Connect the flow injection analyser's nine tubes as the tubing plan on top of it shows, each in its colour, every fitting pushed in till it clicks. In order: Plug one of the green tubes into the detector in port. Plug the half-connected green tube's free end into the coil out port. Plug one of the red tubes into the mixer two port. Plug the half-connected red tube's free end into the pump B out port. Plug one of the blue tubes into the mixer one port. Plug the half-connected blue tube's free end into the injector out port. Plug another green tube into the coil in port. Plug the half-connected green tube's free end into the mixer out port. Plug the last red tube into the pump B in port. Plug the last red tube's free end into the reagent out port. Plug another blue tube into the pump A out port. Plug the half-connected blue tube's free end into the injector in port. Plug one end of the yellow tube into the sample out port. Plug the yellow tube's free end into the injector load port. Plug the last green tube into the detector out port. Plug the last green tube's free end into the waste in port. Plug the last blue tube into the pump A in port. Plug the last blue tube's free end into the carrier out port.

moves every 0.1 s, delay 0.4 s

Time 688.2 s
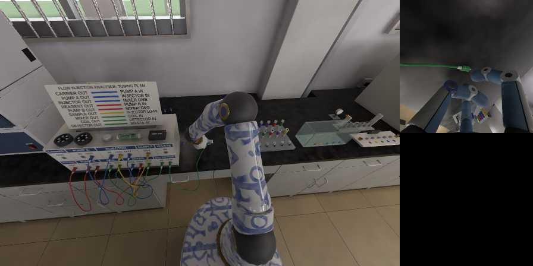C547 R509676391523586546538448577027t500528603i516509633m484509633e528559325 E495547

R500513500e501508508
R500506500t500500498
hold
hold
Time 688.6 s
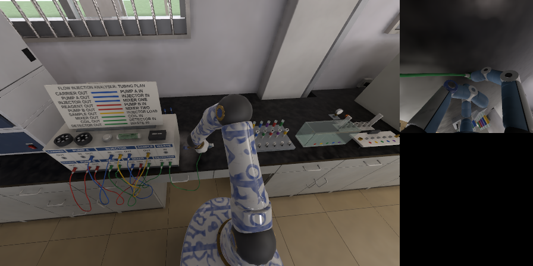C547 R510685390522586547535448578027t500528603i516509633m484509633e527563328 E495547

hold
R500500500t500500501i492495502m508495502
Ri490494498m510494498
Rt500500502i486492489m514492489
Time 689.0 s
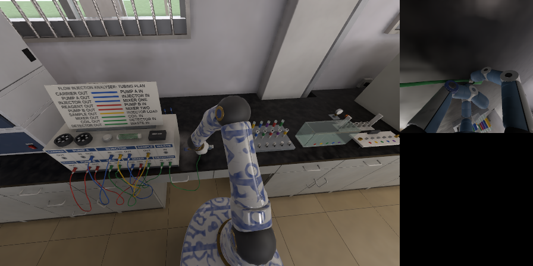C547 R510688390521586547535448578027t500528601i516509633m484509633e527565330 E495547

Ri486492488m514492488
Ri486494487m514494487
Ri485497487m515497487
Rt500500498i484500487m516500487
hold
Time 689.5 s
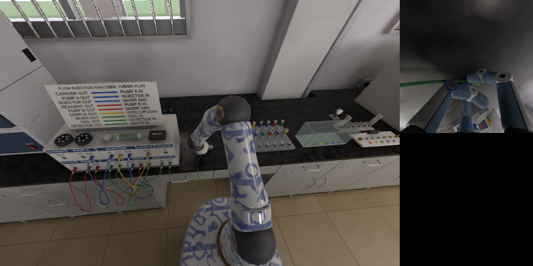C547 R510688390521586547535448578015t500528602i509504632m491504632e527565330 E495547

Ri484500489
hold
hold
R501489497
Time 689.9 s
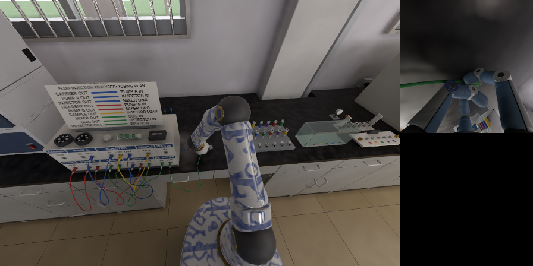C547 R510688390521586547535448578013t500528602i508500628m492500628e527565330 E495547

R502478492
R502473487500499500500
R500473482499497500500
R497473472498495501500
R495472462498494501500
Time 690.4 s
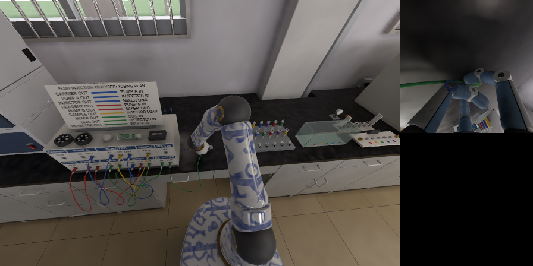C547 R510688390521586547535448578013t500528601i508500628m492500628e527564329 E495547

R493471456498493500500
R491471454497492500500
R488471456497491501500
R483472459497491501500
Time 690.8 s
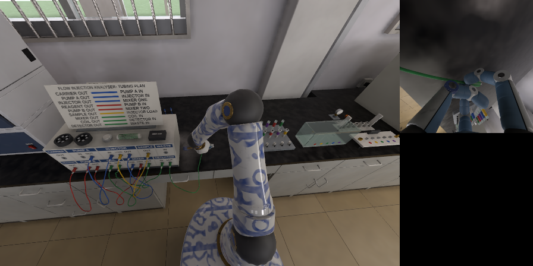C547 R510675381518586547532449580013t500528601i508500628m492500628e530553319 E495547

R476473463498491500500
R469473467498490500500
R463473471498490500500
R460473474498489500500
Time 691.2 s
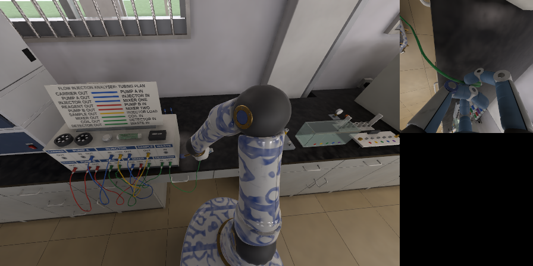C547 R506662362512587547522451584013t500528601i508500628m492500628e531541300 E495547

R456475476498489500500
R455478479498490500500
R454487487499492500500
R454497495500494501500
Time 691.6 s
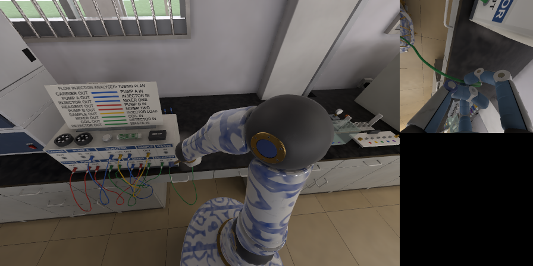C547 R496652349506588547512453587013t500528601i508500628m492500628e531535282 E495547

R459506502
R466511506501498501500
R478515508e486513531
R488518509
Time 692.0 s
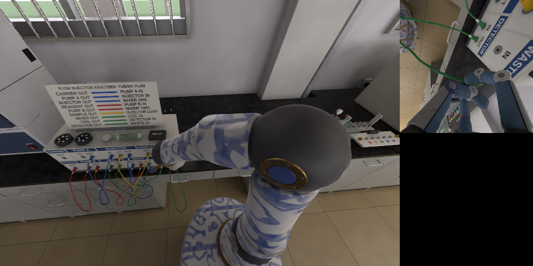C547 R478642340500589546498454589013t500528601i508500628m492500628e529535278 E495547

R495518509
R498515508
R500508505
hold
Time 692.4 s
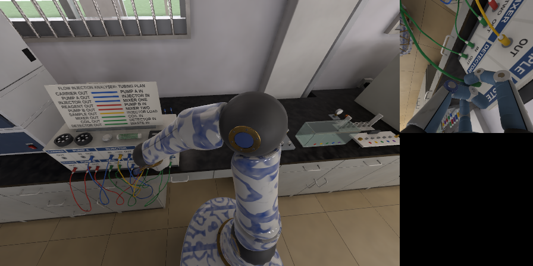C547 R461646341498588547495453588013t500528601i508500628m492500628e523539292 E495547

R500500499
hold
R500500500
hold
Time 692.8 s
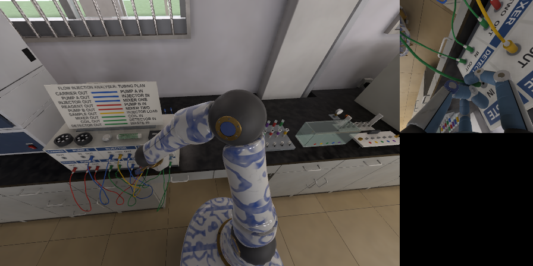C547 R459652344497588547495453588013t500528601i508500628m492500628e520543298 E495547

hold
hold
hold
hold
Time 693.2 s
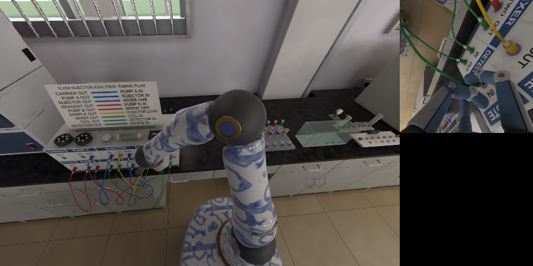C547 R459652344497588547495453588013t500528601i508500628m492500628e520543298 E495547

R500501503
R501503506
R501503507
R502502506
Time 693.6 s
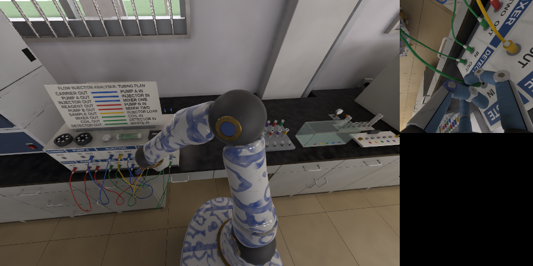C547 R459652344497588547495453588013t500528601i508500628m492500628e520543298 E495547

R502501506
R502501506
R501500505
R500499504
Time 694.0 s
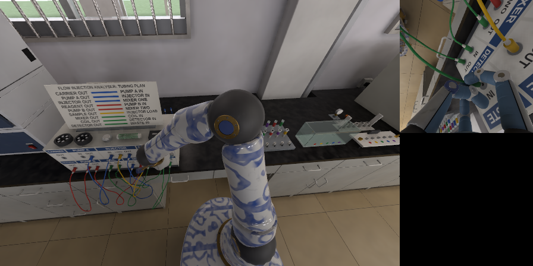C547 R459653346497588547495453588013t500528601i508500628m492500628e519543300 E495547

R500498504
R500497504
R500496504
R500497504
